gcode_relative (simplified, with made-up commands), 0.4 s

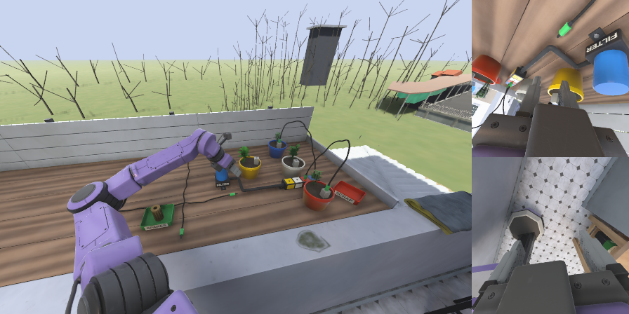R 407 -423 374, 0 0 -100, 0 -100 0, 94. L 513 415 131, 54 -20 -82, 15 98 -14, 32. Base. Head 41 33. Camera 117 59 549, 63 56 -54, 66 -75 0

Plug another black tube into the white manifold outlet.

T2 G91 G1 X-37.6 Y18.6 Z-36.0 A3.4 B-7.1 C-14.4 S32.3
